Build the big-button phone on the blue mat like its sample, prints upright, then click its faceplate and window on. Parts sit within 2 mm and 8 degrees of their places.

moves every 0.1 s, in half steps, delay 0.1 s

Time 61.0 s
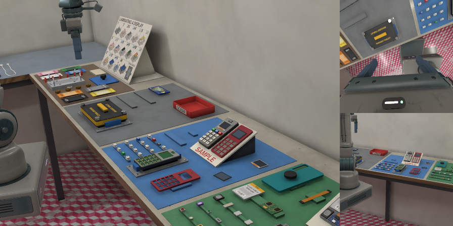C522 R417589623501600500516500401110e364526554

hold
R504506493
R512518481
R525534461500498500500
R536552441500494500491
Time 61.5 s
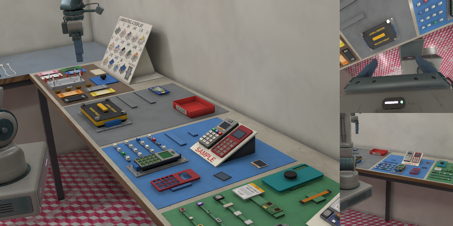C522 R419592621501600500517500401110e364526553

R541562427500492500500
R545566425500492500475
R547566424500490500500
R546566422500490498483
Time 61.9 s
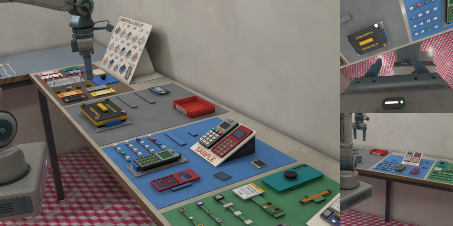C522 R428606605500600500523500403083e363526550

R546566422500490498500
R546568422500490500482
R547568424500488500500
R545566425500488498482
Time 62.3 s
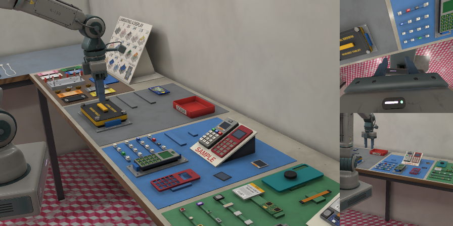C522 R439622586500600500532500405048e368526552

R545566425500490498500
R546568422498490499491
R544568429498490499500
R536568439500490500500
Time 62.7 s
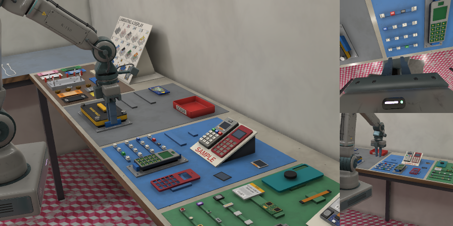C522 R448635572501600500538499408021e375527556

R525564454500490500500
R517558471500492498500
R509544485500494498500
R503530495
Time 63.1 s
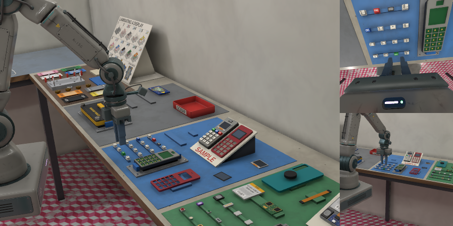C522 R453649563501600500544500410021e388530560

R502516500
R500506500
hold
hold
hold
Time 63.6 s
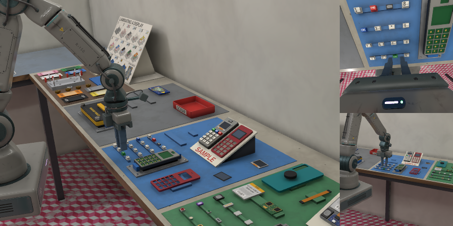C522 R453652563501600500545500411021e391531561

R498512500
R497524503
R497526503
R496520501
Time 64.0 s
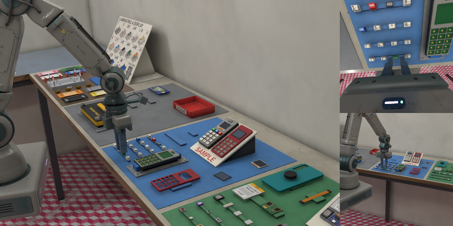C522 R453655563501600500545500411021e393532562

R498512500
hold
hold
R500498500500500500490
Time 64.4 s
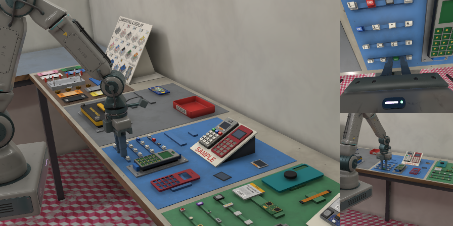C522 R452657564501600500545500411021e395532562

hold
hold
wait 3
R503484497
R513468493
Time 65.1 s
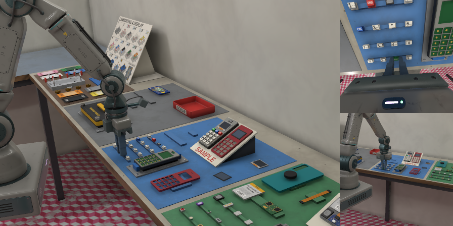C522 R452657564501600500545499411013e395532562

R540462477e502500500
R567468464
R580484457
R575496456
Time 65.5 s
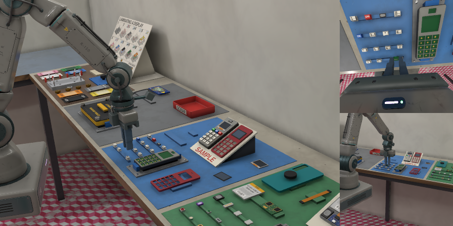C522 R463650558501600500545500411013e398534562

R565502463
R551504473
R532506481
R520508489
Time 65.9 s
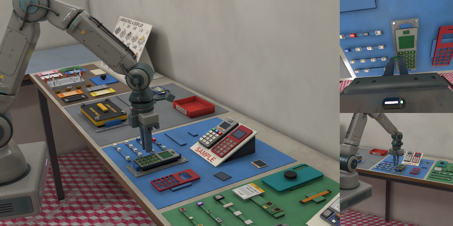C522 R474650551500600500545500411013e406537561

hold
hold
R500500500
hold
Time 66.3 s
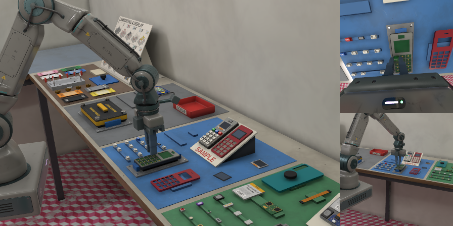C522 R477651550501600500545500411013e408539561

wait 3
R500502500
R501506498
R501508498
R500506500
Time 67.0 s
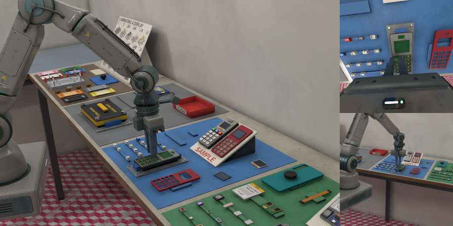C522 R477652549501600500545499411013e409539561

R498506500
R500506500
hold
R500502500
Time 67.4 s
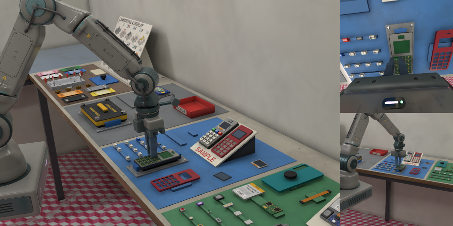C522 R477653549501600500545499411013e410539561

hold
hold
R500502500500500500505
hold
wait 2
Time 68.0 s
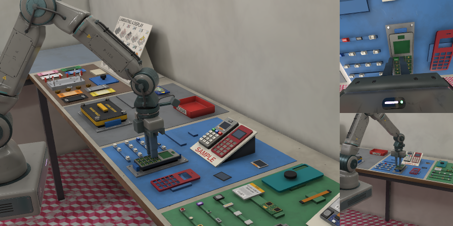C522 R477653549501600500545499411018e410539561

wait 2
R500484502
R500466506
R497444521
R494434543
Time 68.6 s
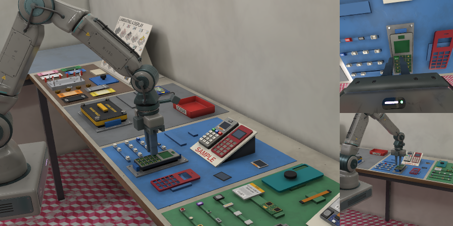C522 R477650550501600500545499411018e408538561

R491446570
R490468589
R490486600
R487496602500502502503
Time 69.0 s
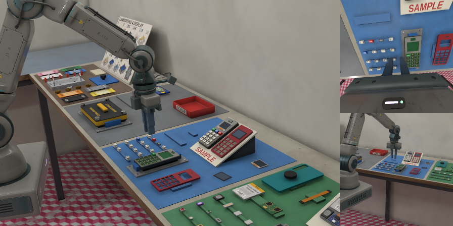C522 R475638566501600500545499411018e399535565

R487508600
R487520594
R491536579
R494548557
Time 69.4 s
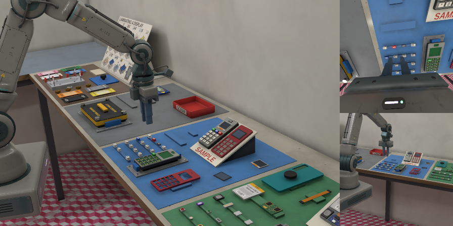C522 R473641588500600499544499410021e400537573

R496552534e518520530
R496546517
R498534507
R500522500
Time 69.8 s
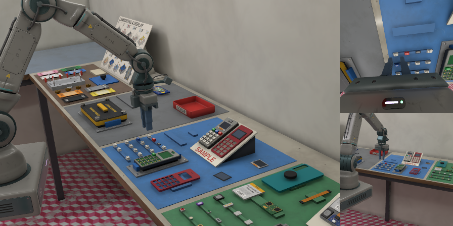C522 R472652594500600500544500410021e404541578

R500510498
hold
hold
hold
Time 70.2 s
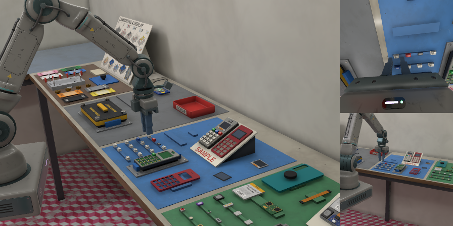C522 R472654594500600500544500410021e405541578

hold
R500510500
R502518500500496500500
R502518500
R500512500
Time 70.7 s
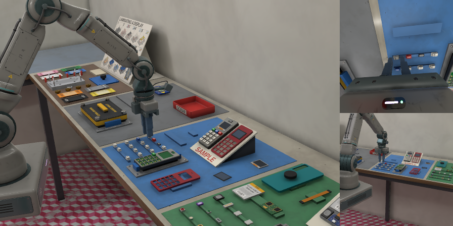C522 R472656594500600500546500411021e406542578

hold
hold
R500498498500500500490
hold
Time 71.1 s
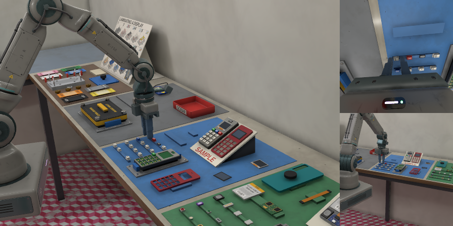C522 R472657594500600500546500411021e407542579

hold
hold
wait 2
R501484498
R501468489
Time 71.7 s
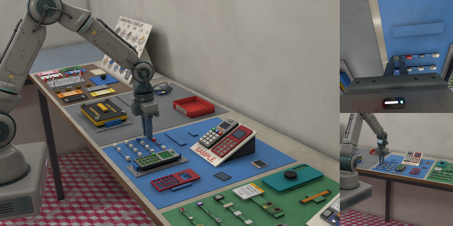C522 R472657594500600500546500411013e407542579

R501454463
R502452435
R504466412
R506484401
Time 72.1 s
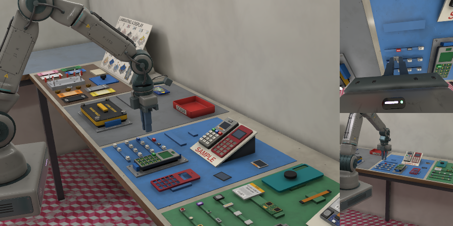C522 R472647581500600500546500411013e402537571

R506496395
R504500396
R504504404
R505508416
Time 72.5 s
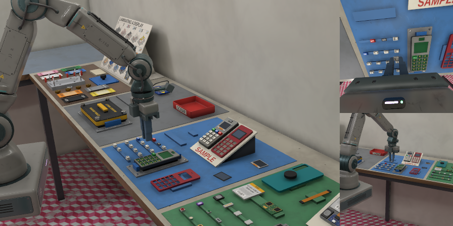C522 R473647559500600500546500411013e403536563

R503514433
R502518450
R501520471
R501518487
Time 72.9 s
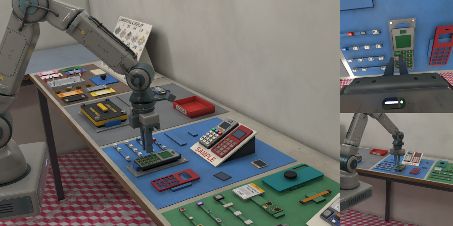C522 R474650548500600500546500411013e405537559

hold
R500502500
hold
hold
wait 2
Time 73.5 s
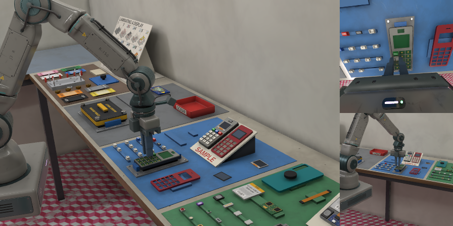C522 R474651548500600500546500411013e407538559

hold
R500502500
R500506500
R500508500e506502509
R500506500
R500504500
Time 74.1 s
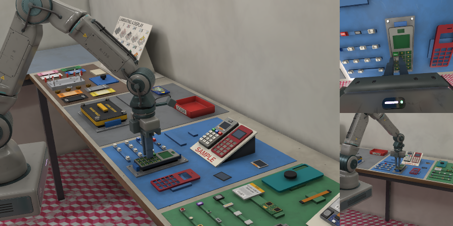C522 R474653548500600500546500411013e408538560

hold
hold
R500500500500500500505
hold
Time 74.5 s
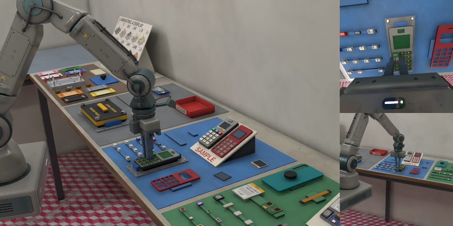C522 R474653548500600500546500411013e408538560

hold
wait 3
R499486502
R495470505
R485456522
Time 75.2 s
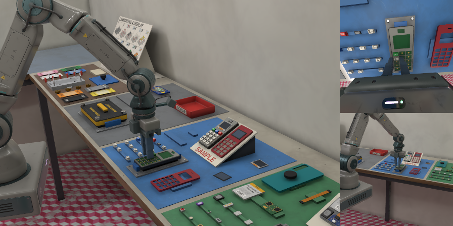C522 R474652548500600500546500411018e407538560

R474452544
R463468563
R457492573500500500503
R461518566
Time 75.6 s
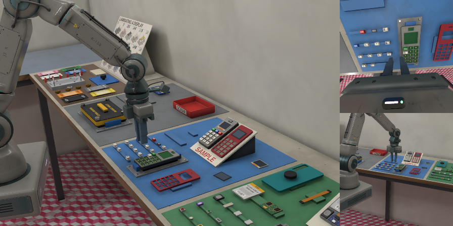C522 R469643557500600500546500411018e398533561

R469534549
R483542529
R491540515
R495530505
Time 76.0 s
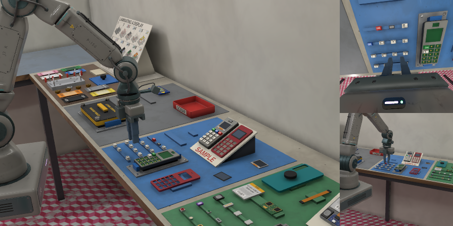C522 R462649568500600500546500411021e396533564

R499520502
hold
hold
hold
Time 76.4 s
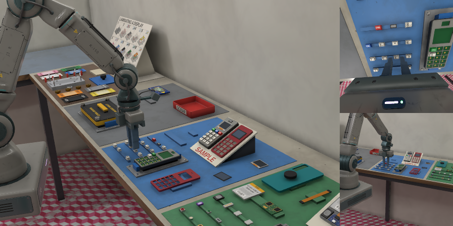C522 R462654569500600500546500411021e399535566

hold
hold
R500508498
R500516498
R500516500
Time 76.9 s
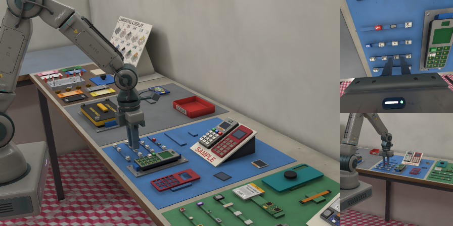C522 R462655568500600500546500411021e399535566

R500510500
hold
hold
R500500500500500500490
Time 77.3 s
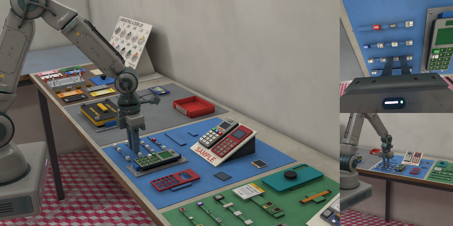C522 R462657568500600500546500411021e401536566

hold
hold
hold
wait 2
R501486496
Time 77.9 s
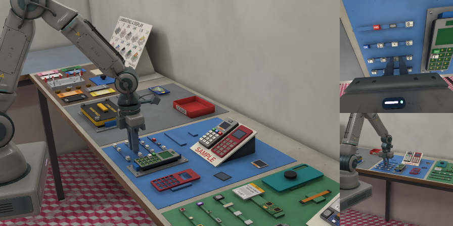C522 R462657568500600500546500411013e401536566

R505472488
R516466465
R526470442
R532482430
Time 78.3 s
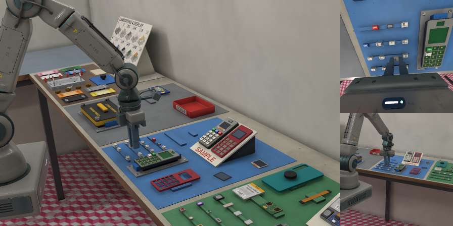C522 R463652565500600500546500411013e399534564

R530494432
R525502444
R520506456
R513508472
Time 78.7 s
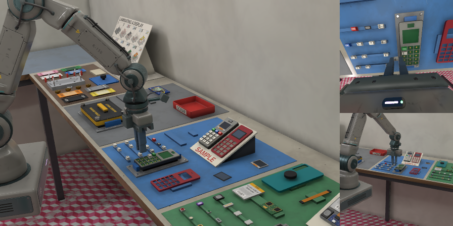C522 R470650550500600500546500411013e404536559

R508506483
R502504493
hold
hold
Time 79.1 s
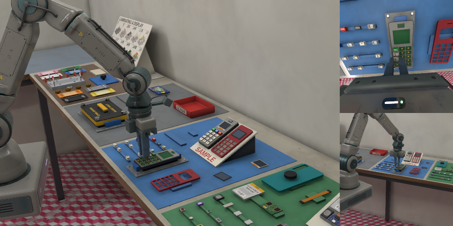C522 R471651547500600500546500411013e405537558

R500500500
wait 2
R500502500
R500506500
R500508500
R500506500
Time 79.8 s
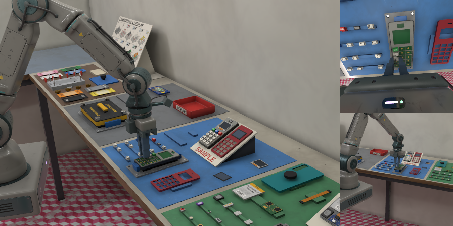C522 R471652547500600500546500411013e406537558

R500504500
hold
hold
R500500500500500500505
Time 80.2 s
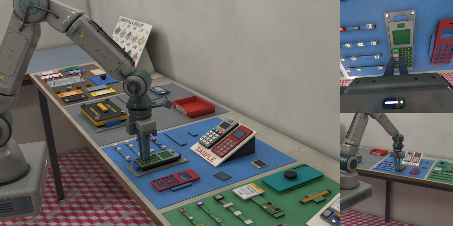C522 R471653547500600500546500411013e406537559

hold
hold
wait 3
R500482500
R499460502
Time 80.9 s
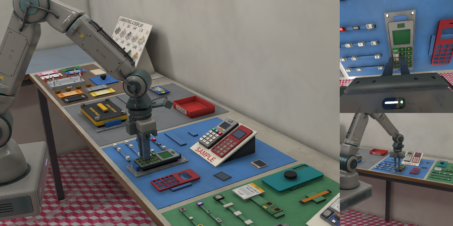C522 R472652547500600500546500411018e405537558

R493434514
R487420530
R473428556
R462448578
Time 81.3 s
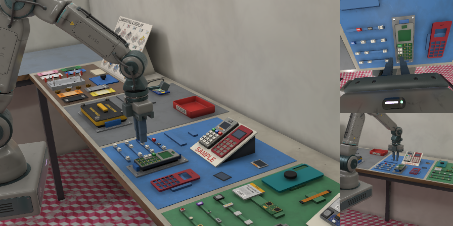C522 R468637553501600500546500411018e394532558

R456472594
R455494598500500500503
R455516596
R457532590
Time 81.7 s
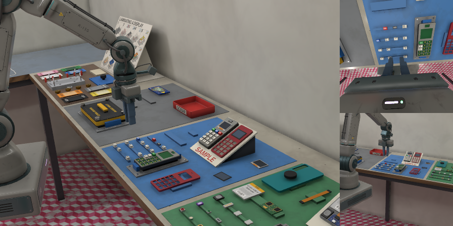C522 R459635574501600499546499411018e386529560

R468554568
R478570543
R489570521e531516533
R496558509
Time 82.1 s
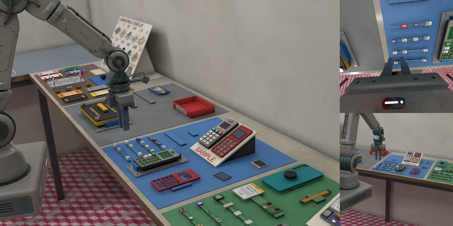C522 R454646584500600499546499411021e388531565

R499540502
R500524498
R500512498
hold
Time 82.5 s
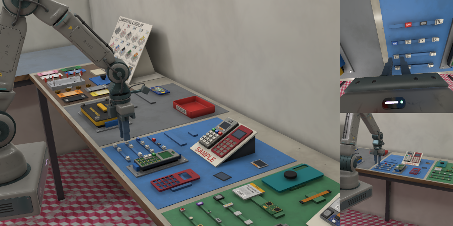C522 R453654585500600500546500411021e394533569

hold
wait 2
R500508498
R500514498
R500514500
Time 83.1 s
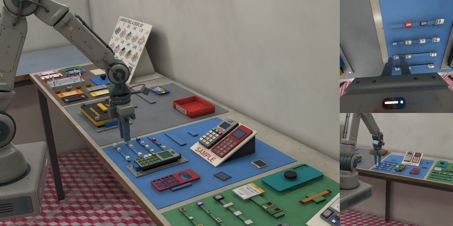C522 R453655585501600500546500411021e394533569

R500510500
hold
hold
R500500500500500500490
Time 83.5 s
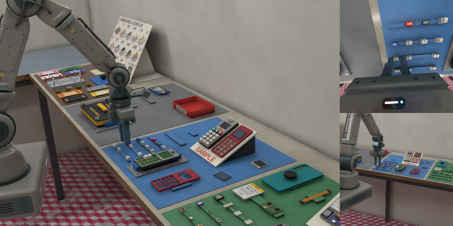C522 R453657585500600500546500411021e396534570

hold
hold
hold
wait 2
R502482493
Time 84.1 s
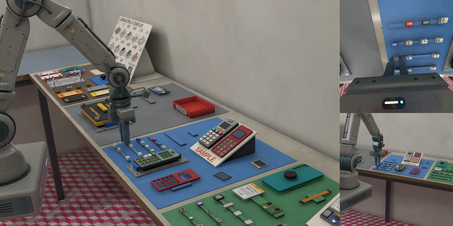C522 R453657585500600500546500411013e396534570

R506468482
R519464452
R530470422
R537482404
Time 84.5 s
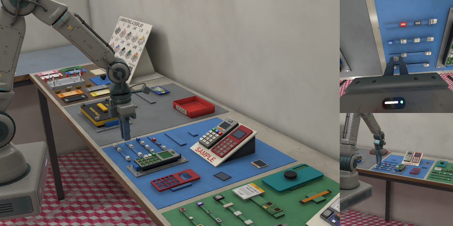C522 R455652580501600500546499411013e393533567

R540492399
R537500404
R533502413
R527504427
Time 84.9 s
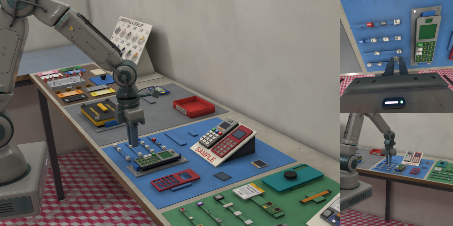C522 R464649556500600500546500411013e399534559

R522508443
R513510464
R509508479
R504506491
